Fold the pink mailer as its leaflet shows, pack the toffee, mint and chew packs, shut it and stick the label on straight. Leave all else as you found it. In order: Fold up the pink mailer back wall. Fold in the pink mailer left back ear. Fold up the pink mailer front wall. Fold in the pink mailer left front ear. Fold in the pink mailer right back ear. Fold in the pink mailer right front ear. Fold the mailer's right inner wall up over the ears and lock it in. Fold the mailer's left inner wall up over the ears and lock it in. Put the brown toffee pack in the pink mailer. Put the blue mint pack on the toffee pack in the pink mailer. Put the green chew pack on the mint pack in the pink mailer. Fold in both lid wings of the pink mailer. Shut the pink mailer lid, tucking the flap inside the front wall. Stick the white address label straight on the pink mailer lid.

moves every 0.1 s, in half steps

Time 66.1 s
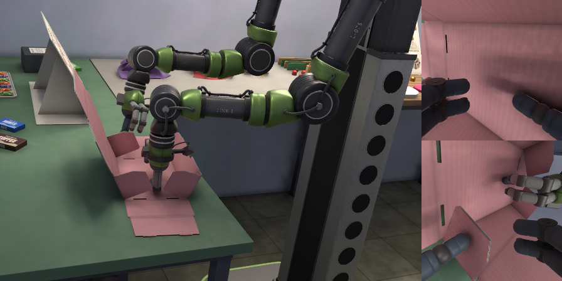C523 R465645585511557418534421449045t500468630i512530630m488530630e545595650 L481658563484579559519561423044t500530629i512469630m488470631e571592550

R503526426514524484500
R490530430513522486500
R479530439512518489500
R473528449511514492500
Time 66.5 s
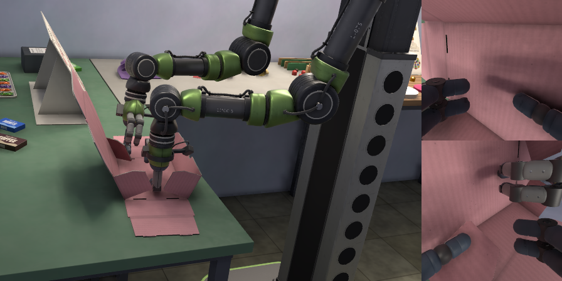C523 R464650574506562422520423440044t500469629i512530630m488530630e540594646 L481658563484579559519561423044t500531629i512469630m488470631e571592550

R472526461510508493500t500499500
R483512482
R506492506502498499500
R524474537496492502500
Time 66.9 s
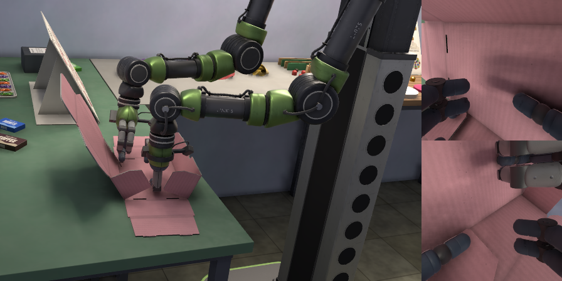C523 R461652570505565424515424436044t500469629i512530630m488530630e535593643 L481658563484579559519561423044t500531629i512469630m488470631e571592550

R530466564491488505500t500499500
R520468575490488503500 Lt500525504
R500474572
R482480564
